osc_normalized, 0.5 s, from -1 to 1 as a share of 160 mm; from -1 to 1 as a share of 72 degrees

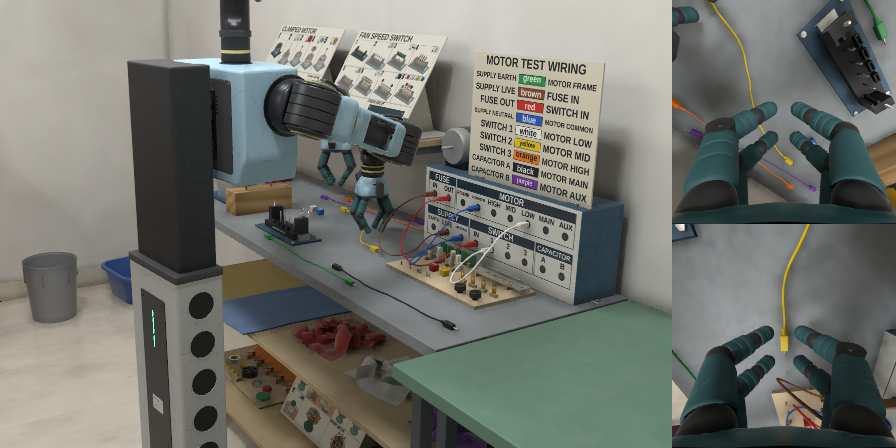R 487 59 863, 0 0 -100, 96 -27 0, 20, tips 18 -18 132, 19 18 131, -19 18 131, -19 -18 131. L 516 239 950, 0 0 -100, -65 76 0, 13, tips 18 14 131, 19 -15 131, -19 -14 131, -19 14 131. Base. Camera -843 -1441 1437, 60 75 -27, 78 -63 1

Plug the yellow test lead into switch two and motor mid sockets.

[0.000, -0.001, -0.198, 0.000, 0.000, 0.000, 0.65, 0.000, 0.000, 0.000, 0.000, 0.000, 0.000, 0.000, 0.000, 0.000, 0.000, 0.000, 0.000, 0.000, 0.000, 0.000, 0.000, 0.000, 0.000, 0.76, 0.000, 0.000, 0.000, 0.000, 0.000, 0.000, 0.000, 0.000, 0.000, 0.000, 0.000, 0.000, 0.000, 0.000, 0.000]
